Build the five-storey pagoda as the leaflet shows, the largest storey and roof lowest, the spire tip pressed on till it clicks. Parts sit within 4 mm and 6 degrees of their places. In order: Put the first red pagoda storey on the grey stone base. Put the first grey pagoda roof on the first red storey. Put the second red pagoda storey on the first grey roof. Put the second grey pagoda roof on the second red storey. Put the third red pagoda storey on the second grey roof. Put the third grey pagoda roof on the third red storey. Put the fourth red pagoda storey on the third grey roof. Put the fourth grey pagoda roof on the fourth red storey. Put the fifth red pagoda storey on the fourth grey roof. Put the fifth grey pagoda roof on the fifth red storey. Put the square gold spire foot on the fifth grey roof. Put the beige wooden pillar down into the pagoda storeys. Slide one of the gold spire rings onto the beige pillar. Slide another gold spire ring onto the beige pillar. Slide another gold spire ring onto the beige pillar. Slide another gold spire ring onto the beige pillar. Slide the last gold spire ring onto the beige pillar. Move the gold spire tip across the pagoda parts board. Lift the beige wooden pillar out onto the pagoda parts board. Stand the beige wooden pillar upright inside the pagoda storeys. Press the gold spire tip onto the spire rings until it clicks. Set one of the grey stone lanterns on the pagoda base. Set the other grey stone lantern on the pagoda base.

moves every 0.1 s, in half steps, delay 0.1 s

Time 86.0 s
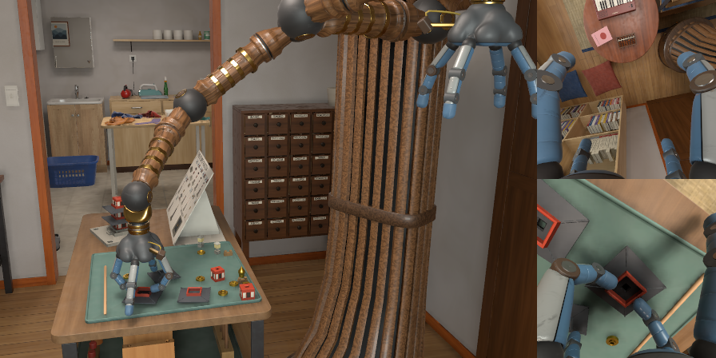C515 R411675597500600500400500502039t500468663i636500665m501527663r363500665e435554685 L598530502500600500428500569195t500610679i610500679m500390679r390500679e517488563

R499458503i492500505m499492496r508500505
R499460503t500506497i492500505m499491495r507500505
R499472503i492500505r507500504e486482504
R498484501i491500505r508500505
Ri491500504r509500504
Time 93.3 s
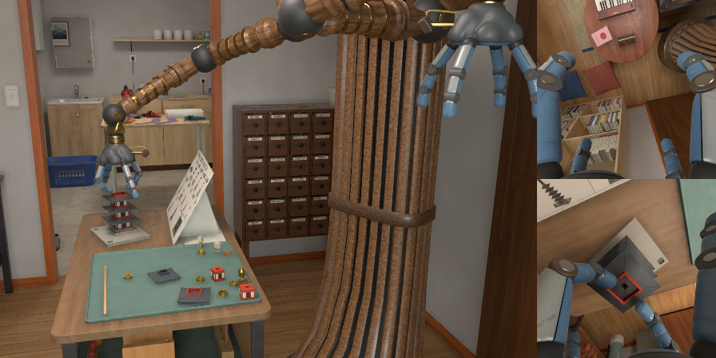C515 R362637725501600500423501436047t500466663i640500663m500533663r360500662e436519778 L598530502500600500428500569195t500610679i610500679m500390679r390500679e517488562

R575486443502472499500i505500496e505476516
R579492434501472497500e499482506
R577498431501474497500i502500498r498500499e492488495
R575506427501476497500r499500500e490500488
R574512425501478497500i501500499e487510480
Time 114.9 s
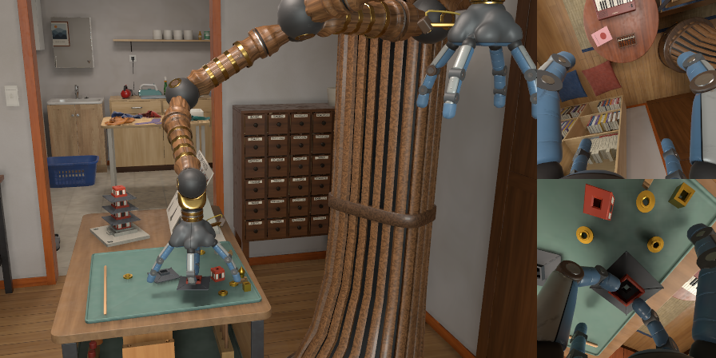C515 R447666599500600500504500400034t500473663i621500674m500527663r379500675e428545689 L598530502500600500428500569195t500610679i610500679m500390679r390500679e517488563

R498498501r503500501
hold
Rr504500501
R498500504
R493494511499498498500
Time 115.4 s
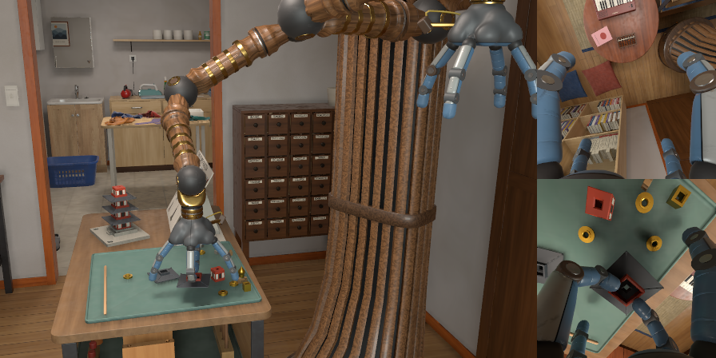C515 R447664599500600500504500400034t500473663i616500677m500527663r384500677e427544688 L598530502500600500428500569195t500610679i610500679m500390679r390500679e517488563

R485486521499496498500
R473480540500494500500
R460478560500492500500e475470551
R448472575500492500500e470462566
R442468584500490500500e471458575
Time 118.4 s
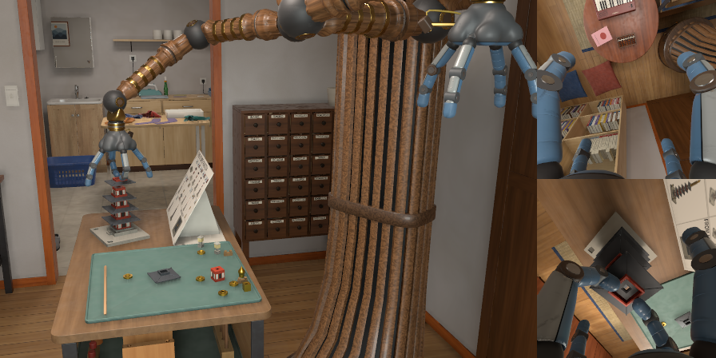C515 R362626725500600499558499418034t500473663i616500677m500527663r385500677e430498777 L598530502500600500428500569195t500610679i610500679m500390679r390500679e517488562

R489516512e498502497
R495512503e499498498
R498506501500498500500e501498502
Re501496502
hold
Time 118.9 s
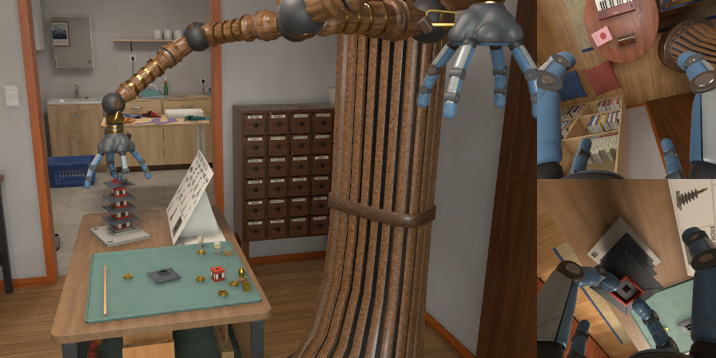C515 R360628728500600500559500419034t500473663i616500677m500527663r385500677e430500777 L598530502500600500428500569195t500610679i610500679m500390679r390500679e517488562

R496504500
hold
hold
R496506498501502502500
R496510498
R496514498
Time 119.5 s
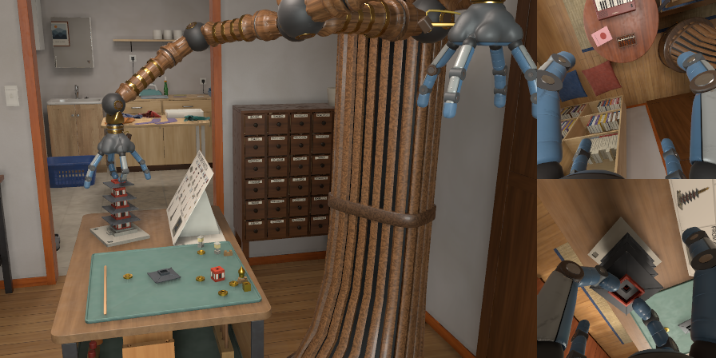C515 R360628728499600500558501419034t500473663i616500677m500527663r385500677e430500776 L598530502500600500428500569195t500610679i610500679m500390679r390500679e517488562

R497516499
R497516499
R497512499
hold
hold
hold
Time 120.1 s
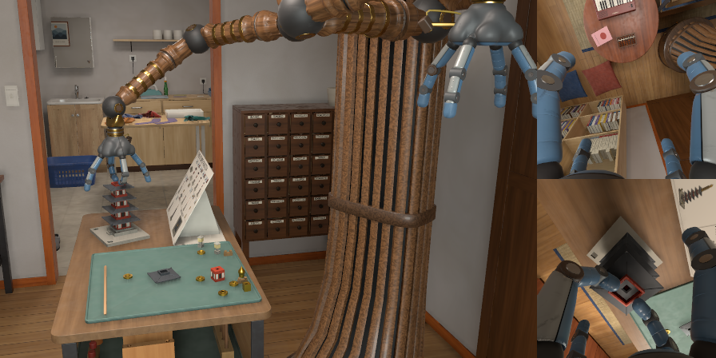C515 R360631727499600500558501419034t500474663i616500677m500527663r385500677e430502776 L598530502500600500428500569195t500610679i610500679m500390679r390500679e517488562

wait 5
Rt500505497m500494497
Rt500502499m500497499
Rt500499500m500501500
Rt500498500
Rt500497500m500503500
Rt500497500m500503500
Rt500497500i502500499m500503500r498500499
Ri515500492r486500493
R496500500i520500489r479500489
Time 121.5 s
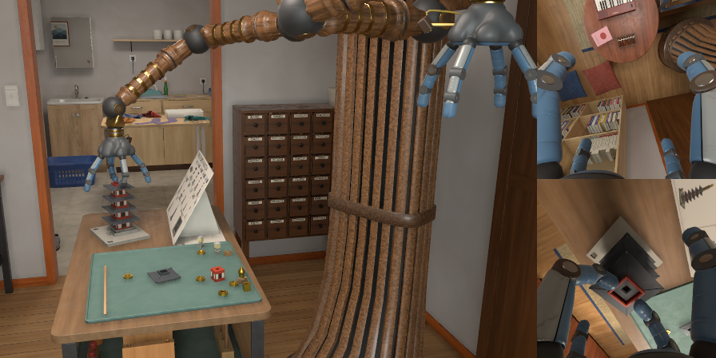C515 R360631727499600500558501419041t500469663i617500676m500530663r383500676e430502776 L598530502500600500428500569195t500610679i610500679m500390679r390500679e517488562

R496490500i519500488r483500490
R497478499i515500489r485500489
R504472491i510500492r489500491e498472504
R512476478i507500494e499468503
R524492459r495500496e494480494
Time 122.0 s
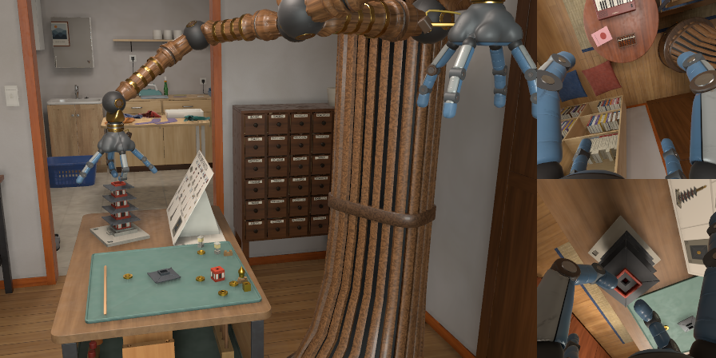C515 R361626726499600501558501419042t500469663i643500660m500531663r357500660e430498777 L598530502500600500428500569195t500610679i610500679m500390679r390500679e517488562

R534510438e487494482
R544524420i501500499e485502476
R549526413499502498500e480506468
R555532411e478512464
R558534412e478514462
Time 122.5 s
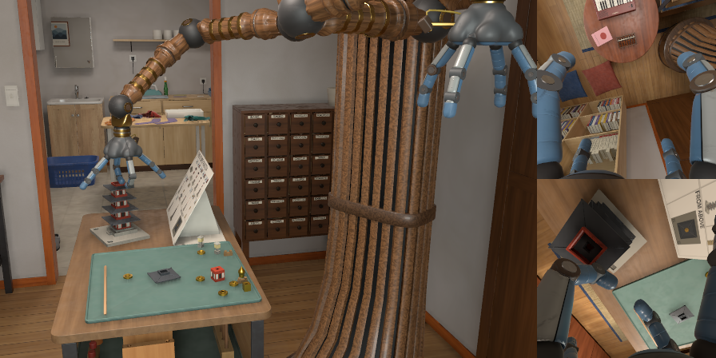C515 R373629707499600500557501418042t500469663i646500658m500531663r354500657e426497772 L598530502500600500428500569195t500610679i610500679m500390679r390500679e517487562

R560530415e480514461
R564530417500502500500e481520458
R569534421e484522463
R571532425e484526460
R575532427499500498500e486530459
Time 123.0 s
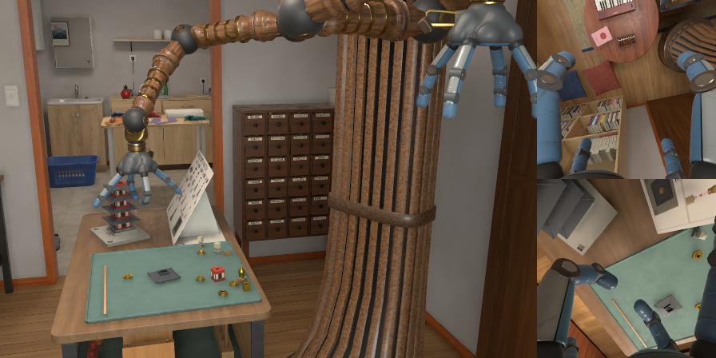C515 R391637684499600501556501417042t500469663i646500657m500531663r354500657e421502761 L598530502500600500428500569195t500610679i610500679m500390679r390500679e517488562

R576532429e488534458
R577532431e490536457
R578532432500502500500e492542453
R582532435e494542452
R583534436e496546448
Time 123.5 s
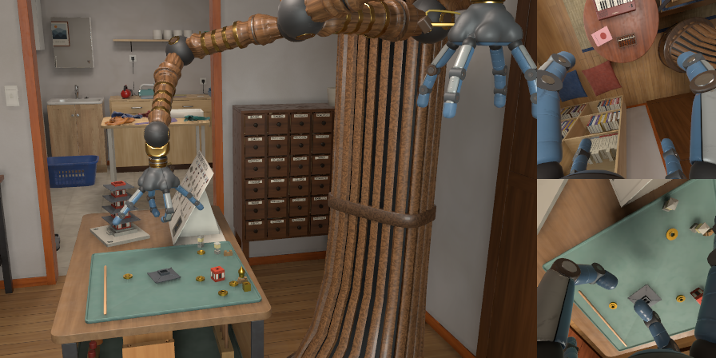C515 R416646662499600500555501417042t500469663i646500657m500531663r354500657e418515746 L598530502500600500428500569195t500610679i610500679m500390679r390500679e517488562

R581532437e498550444
R581532437499502498500e502552447
R583532436e505554440
R584532438e507554436
R580532440e512556436
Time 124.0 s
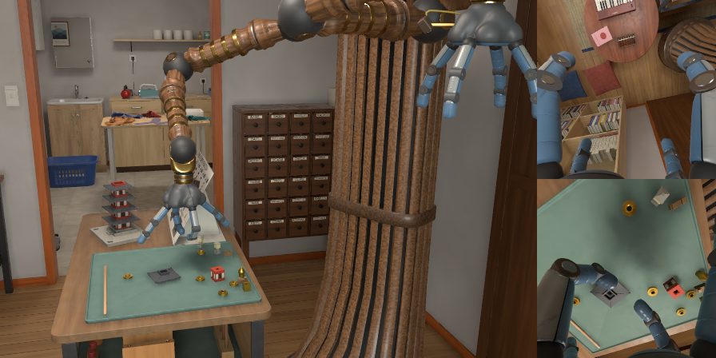C515 R437654646500600500554500416042t500469663i646500657m500531663r354500657e418526734 L598530502500600500428500569195t500610679i610500679m500390679r390500679e517488562

R577530442e515554437
R569528448498502501500e517548440
R560524456
R549522465
R537520472
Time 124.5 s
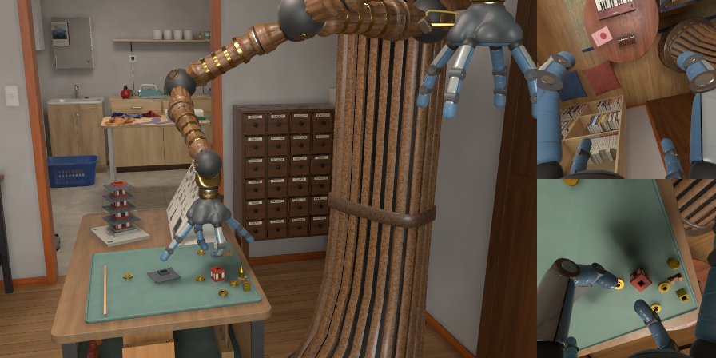C515 R456661631499600500554500416042t500469663i646500657m500531663r354500657e422540718 L598530502500600500428500569195t500610679i610500679m500390679r390500679e517488563

R523518483499500498500
R511514491
R505510497
hold
hold
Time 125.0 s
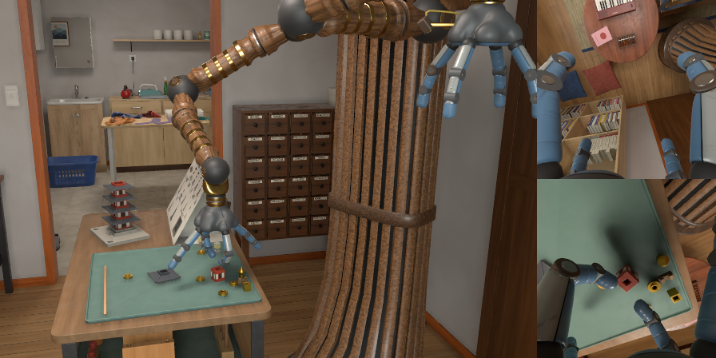C515 R461665628500600500554500416042t500469663i646500657m500531663r354500657e425545713 L598530502500600500428500569195t500610679i610500679m500390679r390500679e517488563

hold
R498514501500502500500
R499530503
R499540503
R498540501
R498532501
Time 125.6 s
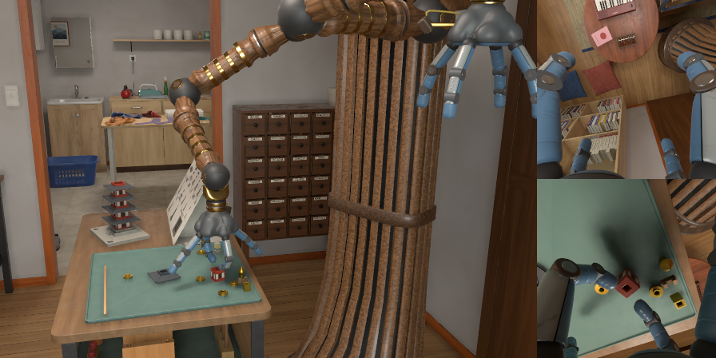C515 R461670628500600500553500415042t500469663i646500657m500531663r354500657e426548712 L598530502500600500428500569195t500610679i610500679m500390679r390500679e517488563

R499522503
R501512502
hold
R498502501500502500500
hold
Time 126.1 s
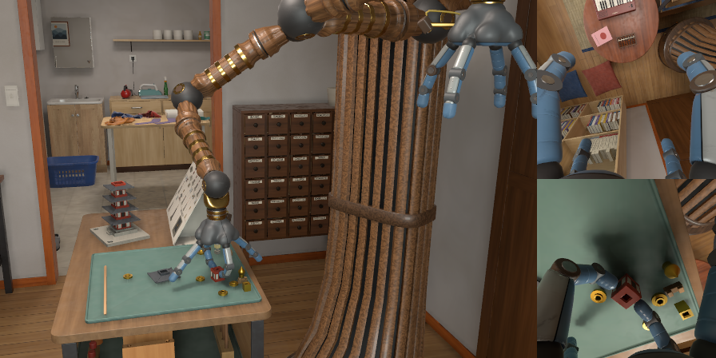C515 R461675628500600500553500415042t500469663i646500657m500531663r354500657e428551711 L598530502500600500428500569195t500610679i610500679m500390679r390500679e517488563

R498502501500500500500t500503500m500497500
Rt500506500m500495500
Rm500495500
Rt500505500m500495500
Rt500505500m500495500
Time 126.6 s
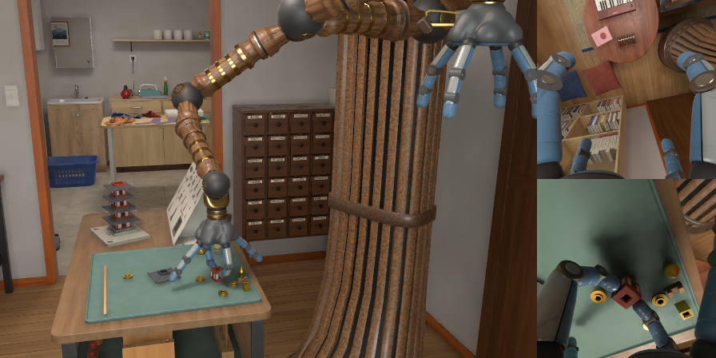C515 R461675628500600500552500415033t500474663i646500657m500527663r354500657e428551711 L598530502500600500428500569195t500610679i610500679m500390679r390500679e517488563

Rt500505500m500495500
Rt500501498i499500501m500497497r501500501
R498502501t500504495i494500505m500492493r506500505
Rt500508493i492500506m500487490r507500506
Ri492500506r508500506
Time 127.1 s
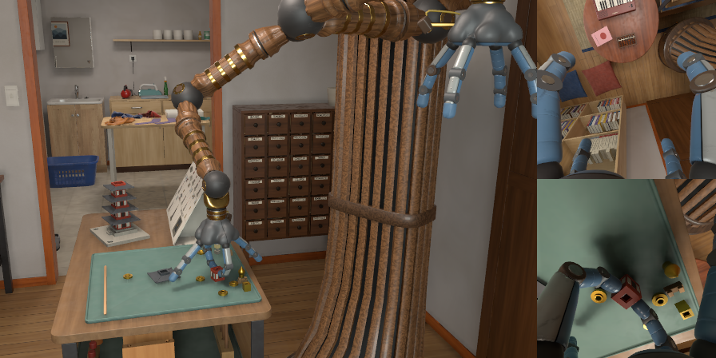C515 R461675628500600500552500415028t500476663i644500659m500524662r356500659e428551711 L598530502500600500428500569195t500610679i610500679m500390679r390500679e517488563

R498498501i492500506m500488493r508500506
R498486501i492500505r508500506
R498472501i492500505r508500505
R498462501i492500505r508500505
R498458501i493500504r508500505e483474499
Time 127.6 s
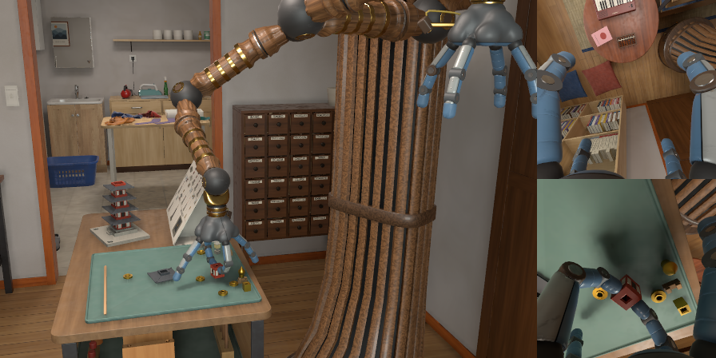C515 R461671628500600500552500415026t500477662i630500669m500523661r370500669e427548713 L598530502500600500428500569195t500610679i610500679m500390679r390500679e517488563

R498466501i493500504r508500505
R498478501i493500504r509500505
hold
Ri494500503r505500502
hold
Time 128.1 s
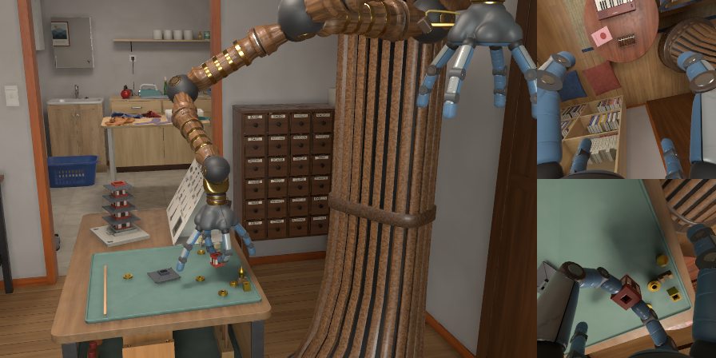C515 R461664628500600500552500415026t500477662i621500674m500523661r381500676e424544713 L598530502500600500428500569195t500610679i610500679m500390679r390500679e517488563

Ri496500502r503500501
R498500501
R491492508
R479484516
R463476531
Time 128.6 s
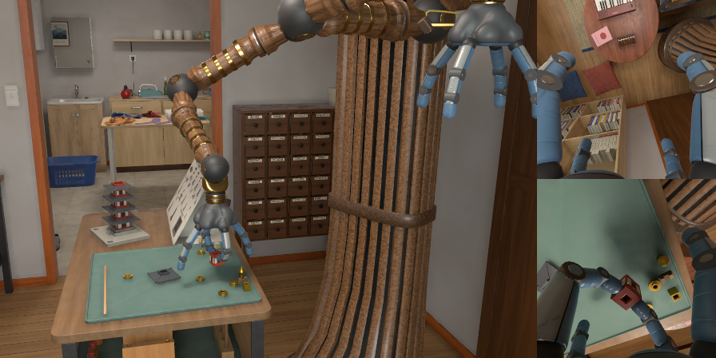C515 R460662629500600500552500415026t500477662i615500677m500523661r384500677e424544714 L598530502500600500428500569195t500610679i610500679m500390679r390500679e517488563

R445470544
R431464555500498500500
R422460563
R421458566e482434561
R418458565
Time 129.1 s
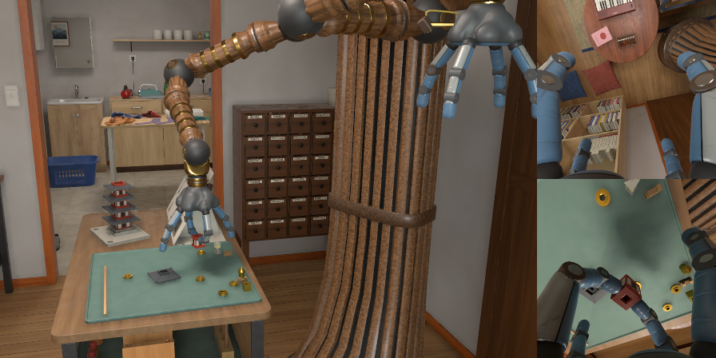C515 R443652643499600500553500415026t500477662i615500677m500523661r384500677e419532728 L598530502500600500428500569195t500610679i610500679m500390679r390500679e517488563

R418458565502498499500
R420460564
R419462567
R419464567500498500500e501440551
R419464570e505442549
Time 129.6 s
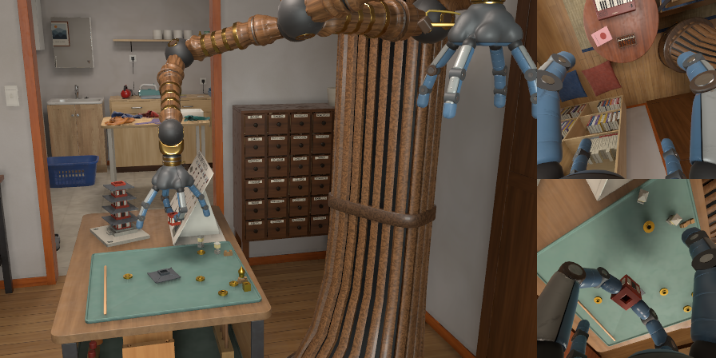C515 R421641661500600500554500416026t500477662i615500677m500523661r384500677e418514746 L598530502500600500428500569195t500610679i610500679m500390679r390500679e517488563

R420466572e509448549
R422470575e513450551
R422472575500498500500e514456545
R423474577e516458544
R424476578e516466537
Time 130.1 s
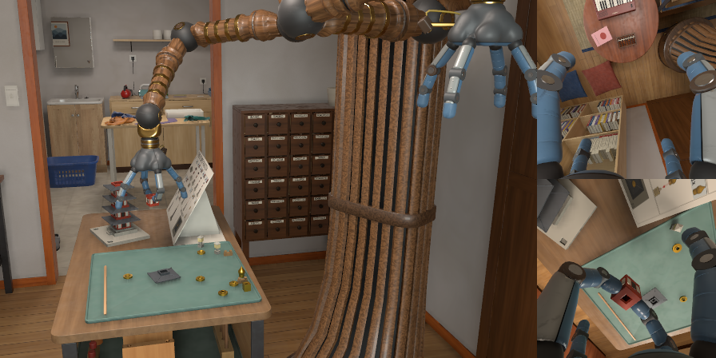C515 R400631681499600500556500417026t500477662i615500677m500523661r384500677e421500761 L598530502500600500428500569195t500610679i610500679m500390679r390500679e517488562

R425480580e518474536
R426482582500498500500e520478535
R427484583e518482533
R427484583e515486528
R429488582501500502500e518490529
